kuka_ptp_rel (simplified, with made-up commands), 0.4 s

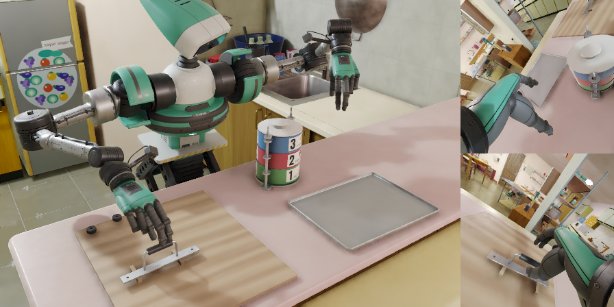R joints 71 82 -59 106 65 -36 31, 603 -363 98, 41 12 -91, 91 6 41, 54, tips 15 12 124, 24 81 125, 6 81 125, -10 40 66, -21 39 60. L joints 143 85 -101 114 107 -82 3, 427 313 228, 0 1 -100, -87 50 1, 96, tips 15 12 123, 23 -102 125, 6 -106 125, -10 -40 66, -21 -39 59. Torso joints 226. Base. Camera 1362 -645 701, -76 47 -45, 53 85 -1

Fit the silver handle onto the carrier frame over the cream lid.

R: PTP_REL {A1 -2.10, A2 -0.32, A3 -0.98, A4 -0.15, A5 -3.15, A6 2.55, A7 2.28}
R: GRIP(35.6)
R: SET_thumb({thumb_x -0.4, thumb_y 3.4, thumb_z -0.4})
R: SET_index({index_x 0.0, index_y -3.2, index_z 0.1})
R: SET_middle({middle_x 0.0, middle_y -4.2, middle_z -0.4})
L: PTP_REL {A1 0.04, A2 0.11, A3 0.03, A4 0.07, A5 0.01, A6 -0.05, A7 -0.02}
